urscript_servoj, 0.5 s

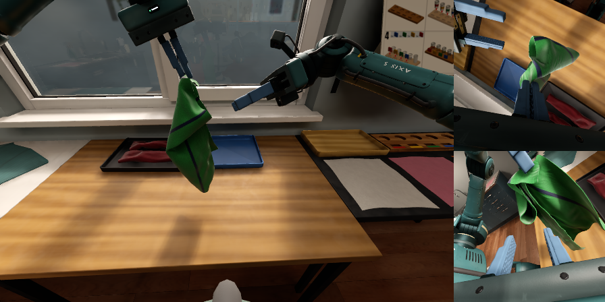R joints 102 39 -85 84 -23 68 -37, 462 -26 331, -25 89 -39, 91 7 -42, 46. L joints 117 25 -78 69 115 -102 -110, 497 88 384, 8 -33 -94, -25 91 -34, 2. Torso joints 312. Base. Head 0 35. Camera 117 0 456, 81 0 -58, 0 -100 0
servoj([1.7779, 0.6800, -1.4844, 1.4663, -0.4083, 1.1906, -0.6501]) # right
rq_move(148) # right
servoj([2.0469, 0.4390, -1.3530, 1.2040, 2.0105, -1.7853, -1.9220]) # left
rq_move(250) # left
set_torso([0.312])
set_base([0.000, 0.000, 0.0000])
set_head([0.0011, 0.6192])

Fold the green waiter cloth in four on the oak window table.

servoj([1.8655, 0.6614, -1.5945, 1.4658, -0.3417, 1.1732, -0.3760]) # right
servoj([2.0484, 0.4377, -1.3524, 1.2012, 2.0111, -1.7870, -1.9237]) # left
rq_move(252) # left
